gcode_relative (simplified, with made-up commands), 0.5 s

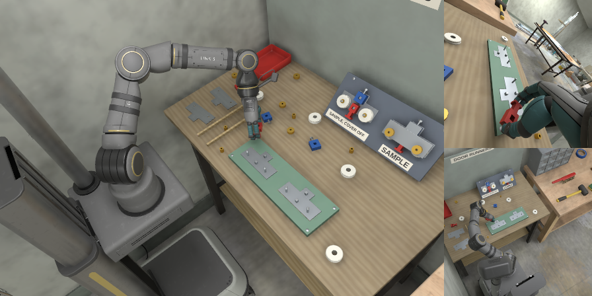R 464 -63 83, 14 -1 -99, -73 -67 -10, 43, tips 12 11 105, 18 66 105, 4 66 105. Base. Camera 70 -662 891, 25 59 -77, 80 -57 -17

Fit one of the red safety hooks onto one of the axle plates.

G91 G1 X-57.4 Y-43.5 Z-10.5 A-0.7 B-1.7 C-31.9 S27.6
